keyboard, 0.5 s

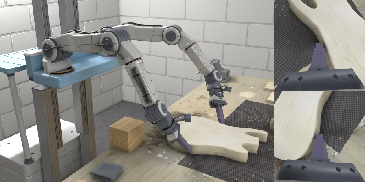R 197 638 1082, 56 79 24, -10 36 -93, 0. L 387 640 1297, 6 74 -67, -83 -33 -45, 0. Camera 1531, -1 34 94, 100 2 0

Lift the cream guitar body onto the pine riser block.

R> r51 w5 L> a10 r51 s5
